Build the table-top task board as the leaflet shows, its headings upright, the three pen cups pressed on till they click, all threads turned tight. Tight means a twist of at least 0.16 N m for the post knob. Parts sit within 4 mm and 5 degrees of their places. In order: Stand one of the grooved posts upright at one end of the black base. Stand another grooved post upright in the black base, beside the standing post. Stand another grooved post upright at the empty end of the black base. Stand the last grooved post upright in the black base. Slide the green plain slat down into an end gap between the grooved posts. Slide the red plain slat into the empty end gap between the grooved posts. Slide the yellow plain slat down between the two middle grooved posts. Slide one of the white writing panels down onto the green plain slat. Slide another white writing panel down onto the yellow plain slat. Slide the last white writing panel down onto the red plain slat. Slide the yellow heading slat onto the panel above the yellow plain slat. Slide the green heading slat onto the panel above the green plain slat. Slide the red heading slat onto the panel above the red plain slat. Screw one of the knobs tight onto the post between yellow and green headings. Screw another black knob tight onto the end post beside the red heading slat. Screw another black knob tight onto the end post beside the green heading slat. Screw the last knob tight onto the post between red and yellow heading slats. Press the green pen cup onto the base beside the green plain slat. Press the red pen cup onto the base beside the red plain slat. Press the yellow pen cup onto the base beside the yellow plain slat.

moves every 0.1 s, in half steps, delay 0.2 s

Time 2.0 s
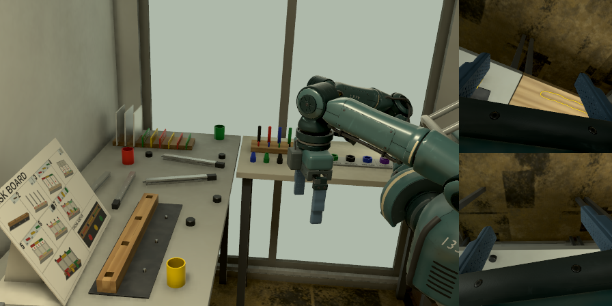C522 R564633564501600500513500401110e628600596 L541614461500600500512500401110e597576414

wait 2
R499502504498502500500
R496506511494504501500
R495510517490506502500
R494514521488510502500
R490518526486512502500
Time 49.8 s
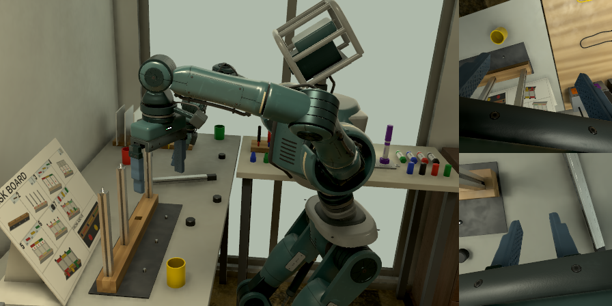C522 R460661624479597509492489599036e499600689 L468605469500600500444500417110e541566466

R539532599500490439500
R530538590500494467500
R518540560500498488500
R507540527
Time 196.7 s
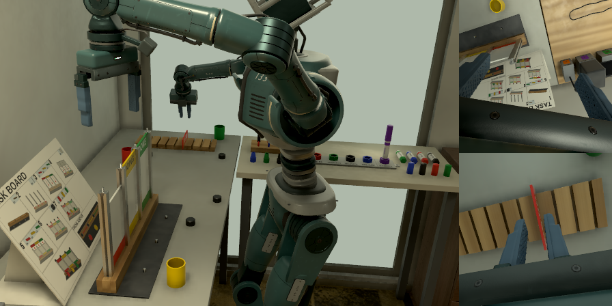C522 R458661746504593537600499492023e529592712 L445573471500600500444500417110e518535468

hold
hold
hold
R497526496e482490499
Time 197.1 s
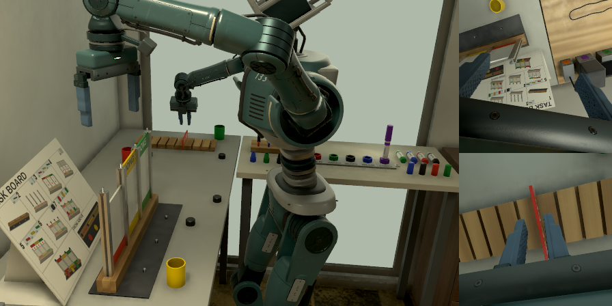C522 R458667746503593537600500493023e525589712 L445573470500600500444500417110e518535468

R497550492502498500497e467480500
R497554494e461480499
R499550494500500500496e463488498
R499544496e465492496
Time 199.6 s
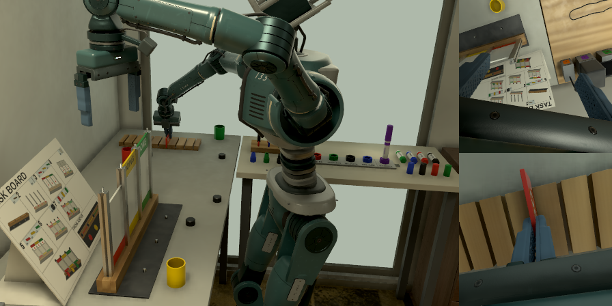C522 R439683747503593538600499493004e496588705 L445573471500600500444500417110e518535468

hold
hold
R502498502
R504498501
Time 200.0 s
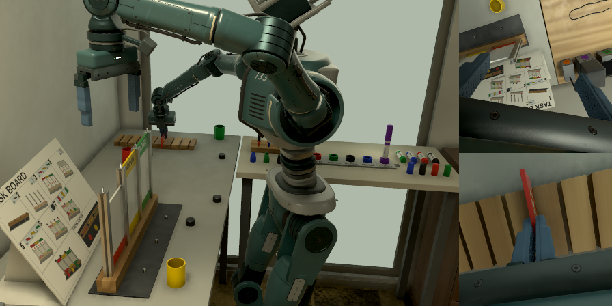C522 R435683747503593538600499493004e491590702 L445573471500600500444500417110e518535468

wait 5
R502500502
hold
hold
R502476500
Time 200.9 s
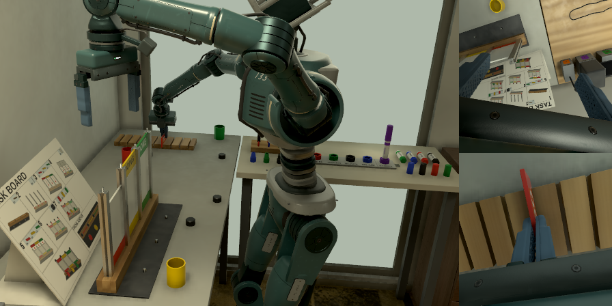C522 R435683747503593538600500493004e492590703 L445573470500600500444500417110e518535468

R501452494
R494438465
R484436432500496500500
R479444404497488496500
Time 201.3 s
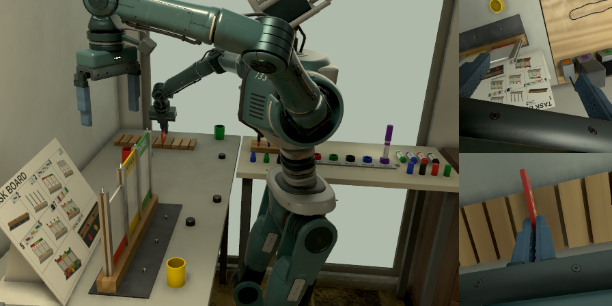C522 R436676746503592538600499493004e495587705 L445573471500600500444500417110e518535468

R480456386492478491500
R481464377489464486500
R482468373485450482500
R481470369483440483500e481488493
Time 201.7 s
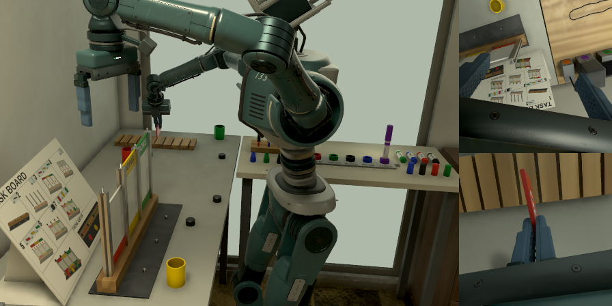C522 R431664723502594535600495506004e500584707 L445573471500600500444500417110e518535468

R485470369481434483500e476488490
R488470370481430483500e471488487 Le500498500
R488470372481430485500
R488468372482430487500
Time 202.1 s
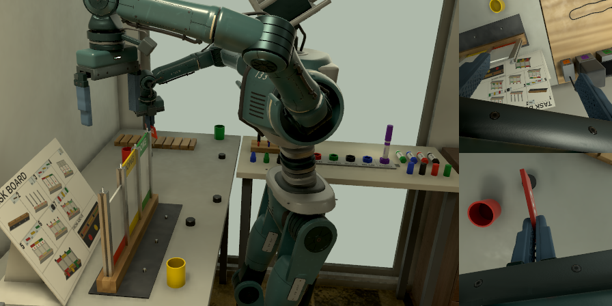C522 R427657695501597523585487552004e496582705 L445573471500600500444500417110e518534468

R490466370482428491500
R494466371481428493500
R494466371481428495500e458484471
R494466373482430499500e453480463
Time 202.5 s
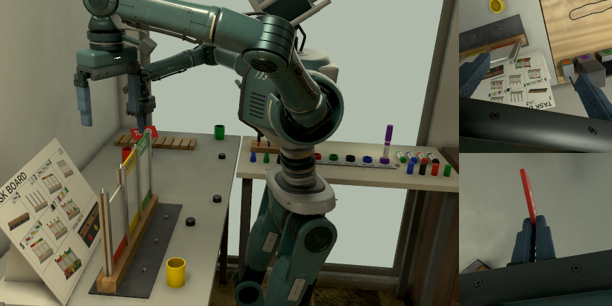C522 R425650666500599510543491590004e488580701 L445573471500600500444500417110e519534468

R496464373482430501500
R499462374482430503500
R498462370483428505500
R500464372483428509500
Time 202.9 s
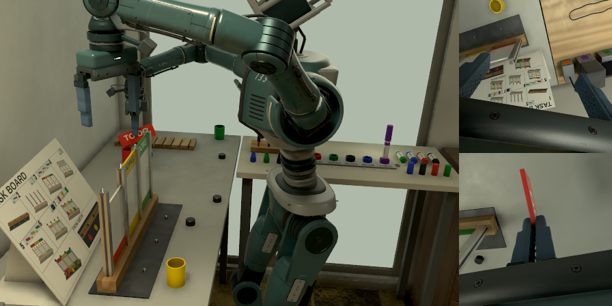C522 R423642638499600496490504599004e478576694 L445573470500600500444500417110e518535468

R501462374484430511500
R502460372482430513500e455490441
R504462371482430515500e459488440
R505462373483430517500e463490437
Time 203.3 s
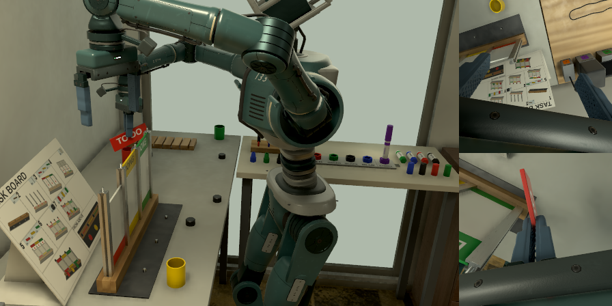C522 R423634609498599483439513578004e468575683 L445573471500600500444500417110e518535468

R505462375485432519500
R507460375485438521500
R511462374487446518500
R511462374491460516500
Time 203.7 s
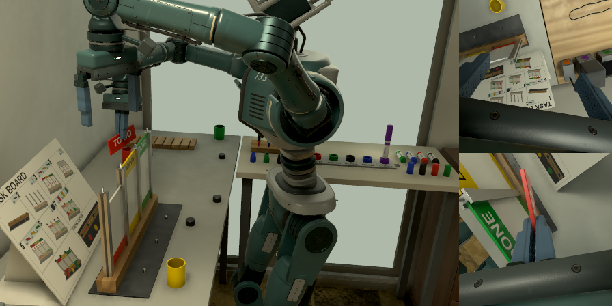C522 R424625581498595470407509535004e458572668 L445573471500600500444500417110e518535468

R513464374492474512500
R515466376495486507500
R515466378
R519470377e506476381
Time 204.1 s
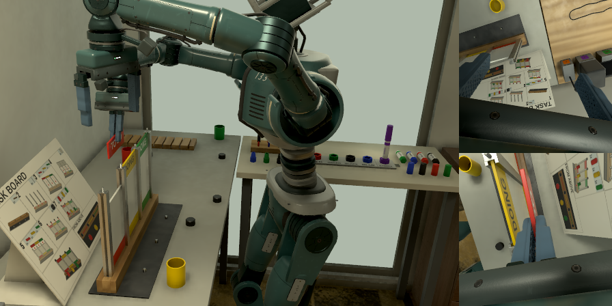C522 R427617553498593463400501508004e452571648 L445573470500600500444500417110e518535468

R521476377
R522484382
R520494395
R514512429
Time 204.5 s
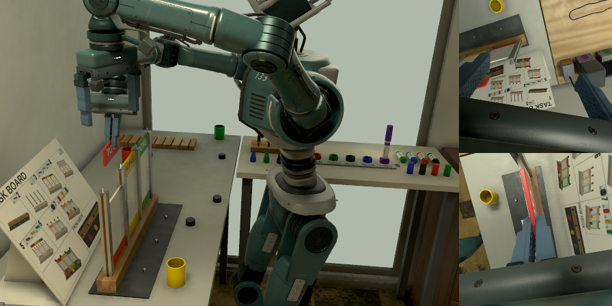C522 R431611525498593463400500507004e453566621 L445573470500600500444500417110e518535468

R508524462
R502518487
R500508498
hold
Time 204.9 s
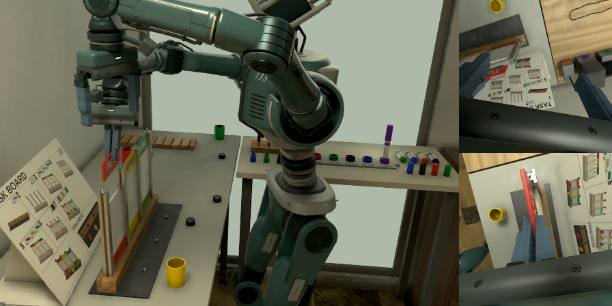C522 R434614512497593463400500507004e458568604 L445573470500600500444500417110e518535468

hold
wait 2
R498498500
R496498501
hold
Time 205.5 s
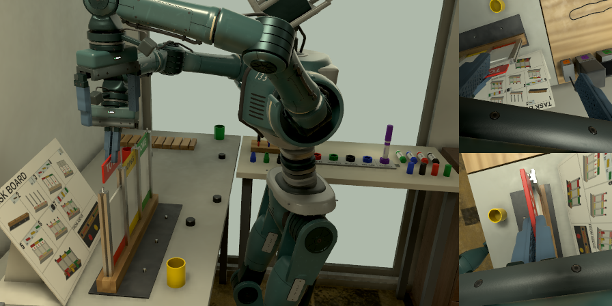C522 R434615512497593463400500507004e458568604 L445573471500600500444500417110e518535468

hold
hold
R500504500
R502508500
R502510500
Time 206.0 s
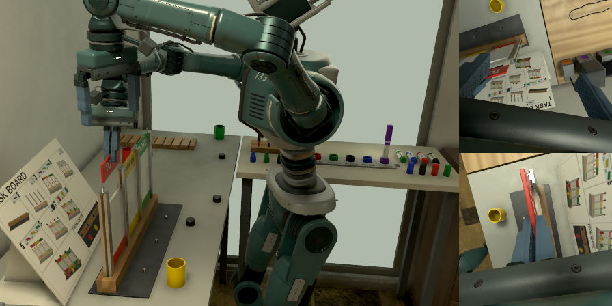C522 R433614512497593463400500507004e458568604 L445573471500600500444500417110e518535468

R500510498
R500512498
R502512500
R502512500
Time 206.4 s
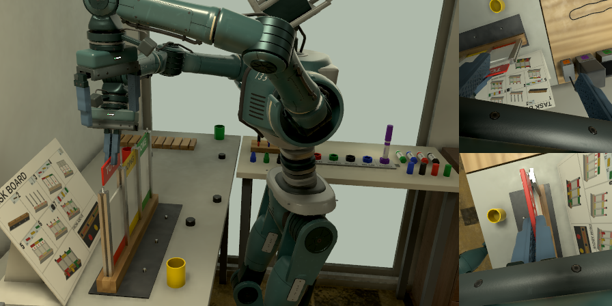C522 R433616511497593463400499507004e458569604 L445573471500600500444500417110e518535468

R500510500
R500510500
R500510500
R498512500
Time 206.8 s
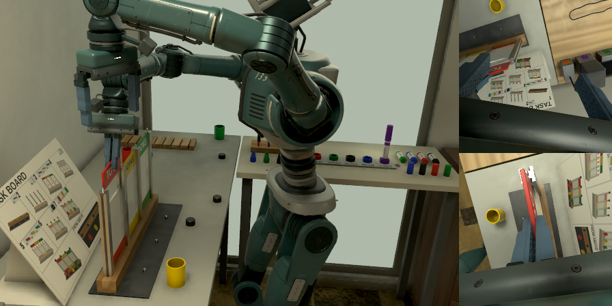C522 R434619511497593463400500507004e457571604 L445573471500600500444500417110e518535468

R498512500
R500512500
R500512500
R500510500
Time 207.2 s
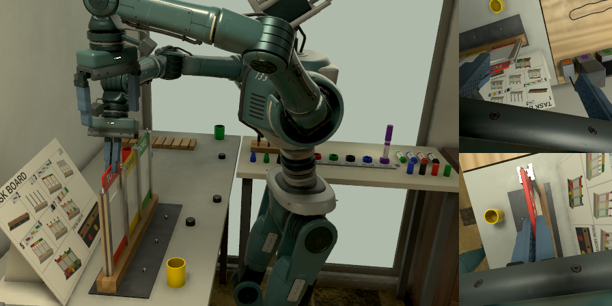C522 R433621511497593463400500507004e457572604 L445573471500600500444500417110e518535468

R500510500
R500510500
R500510500
R500512500
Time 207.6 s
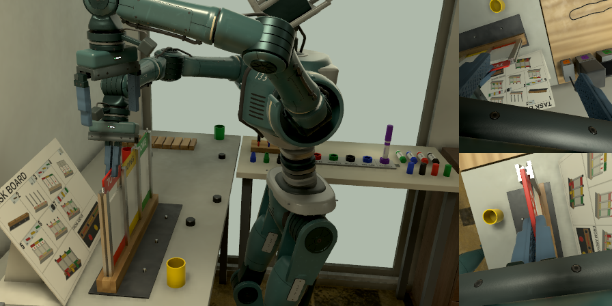C522 R434624511497593463400500507004e457573604 L445573471500600500444500417110e518535468

R500512500
R500510500
R500510500
R500512500
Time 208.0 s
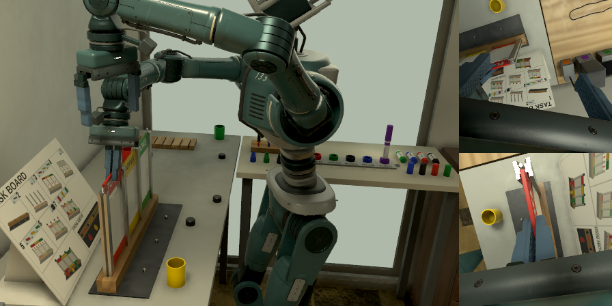C522 R434626511497593463400500507004e457574604 L445573471500600500444500417110e518535468

R500512500
R500510500
R500510502
R500508502
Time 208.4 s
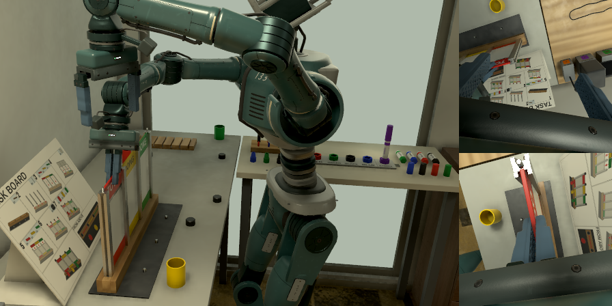C522 R434629511497593463400500507004e457576604 L445573471500600500444500417110e518535468

hold
hold
R500500498500500500516
hold
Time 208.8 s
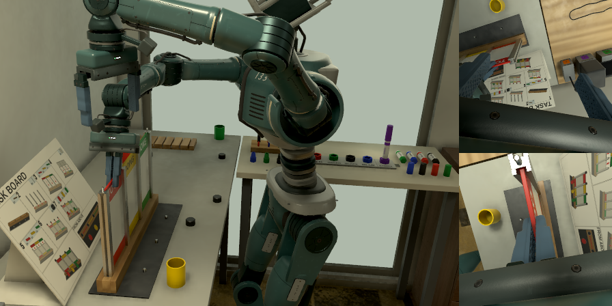C522 R434630512497593463400500507004e456577604 L445573471500600500444500417110e518535468

R502500500
hold
hold
hold
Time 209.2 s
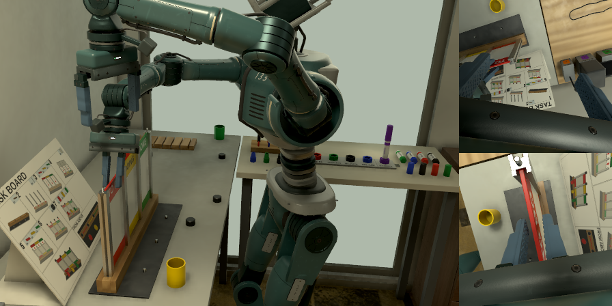C522 R434630511497593463400500507020e457577604 L445573470500600500444500417110e518535468

hold
R498476500
R497454505
R487444529
R476446559
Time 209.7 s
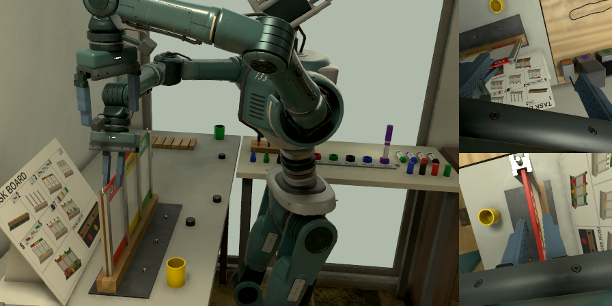C522 R434629511497593463400500507020e457576604 L445573470500600500444500417110e518535468

R469460593
R469478617502498500504
R475490626504496501500
R482500629506494501505
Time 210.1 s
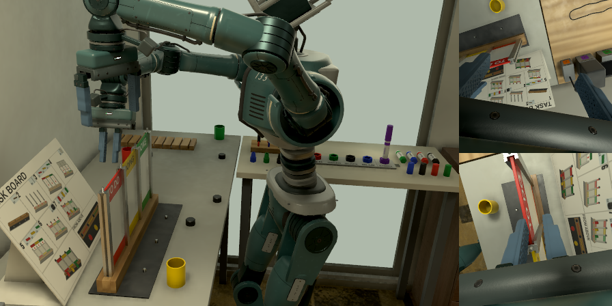C522 R429618524497593463400499507020e453570616 L445573470500600500444500417110e518535468

R486508630508492501500e500498608
R488512632510492500503e510496606
R491516634511492502500
R492520631511490502500
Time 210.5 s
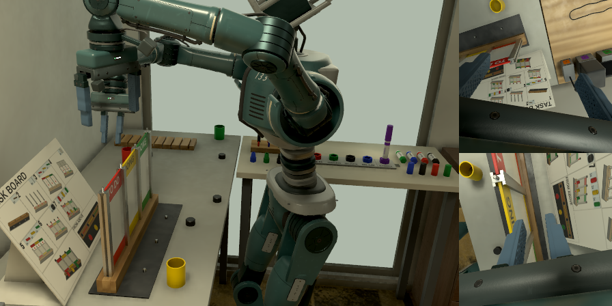C522 R425617552497594466400498503026e452569642 L445573470500600500444500417110e518535468

R494524629510490500500
R496526629510492500505
R496528631510492500500
R498530630510490500500
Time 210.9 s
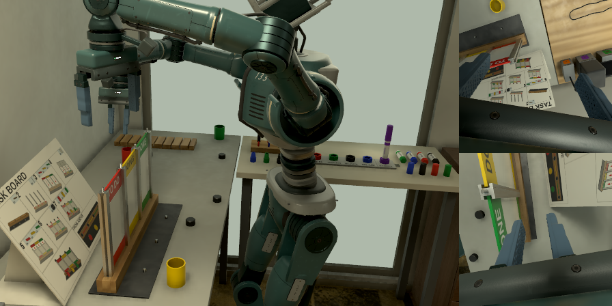C522 R423621581498596473400497496029e457571664 L445573471500600500444500417110e518535468

R500530628510490500500e549512575
R497532626510492500505e552508568
R497534626510492500500e556510563
R499536626510492500500
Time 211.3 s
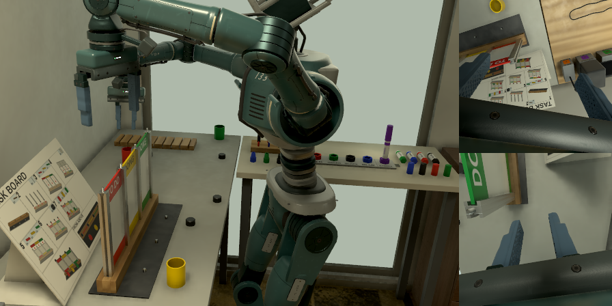C522 R423627610499598479401497489034e467574683 L445573471500600500444500417110e518535468

R499536626510492500500
R499540626510490500505
R499542626510490500500
R499542624510492500500
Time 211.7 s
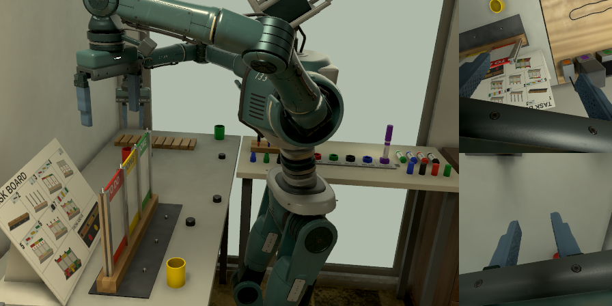C522 R423635638500599486402497483039e480578696 L445573471500600500444500417110e518535468

R499544624510492500500
R499548622510492500505
R498552620508492501500
R498554618508492501500
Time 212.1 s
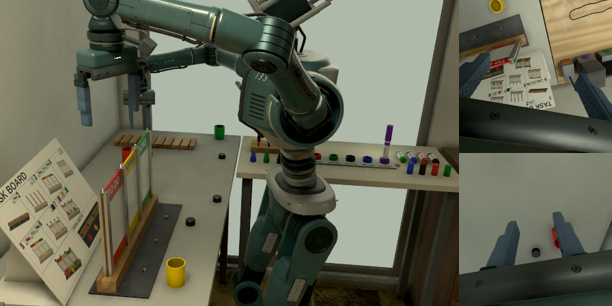C522 R423644666500600493403499476044e491581703 L445573471500600500444500417110e518535468

R498558616506494501500e511506506
R497564610504496499500e500504500
R497574600
R494578584
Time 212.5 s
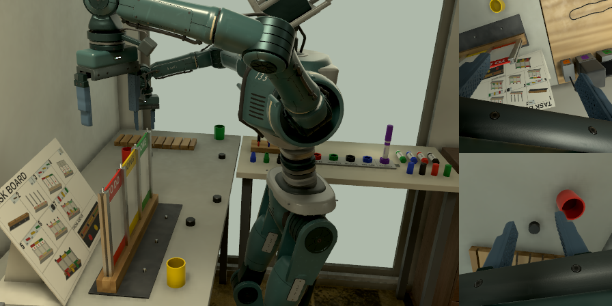C522 R423657692501600499405500470049e495583705 L445573471500600500444500417110e518535468

R495572554502500502500
R498558523
R499532504
R500510500
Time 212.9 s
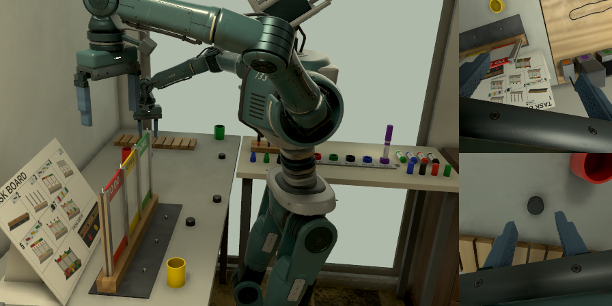C522 R423673711501600500405501470049e491587703 L445573471500600500444500417110e518535468

hold
hold
hold
hold
